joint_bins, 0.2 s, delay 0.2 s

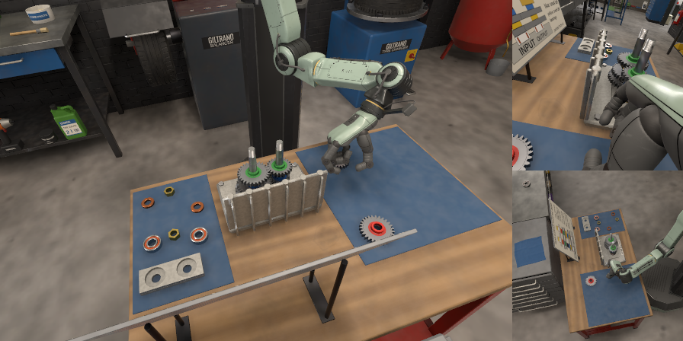R joints -56 15 87 -44 -105 124, 492 325 91, 38 14 -92, 33 -94 -1, 24, tips 23 26 128, 23 87 130, 8 52 89, -13 49 79. Torso joints 708. Base. Camera 1082 242 666, -68 -20 -70, -23 97 -6

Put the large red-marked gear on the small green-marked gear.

133 147 91 129 151 130 54 128 128 128 128 128 128 128 128 128 128 128 128 128 128 128 128
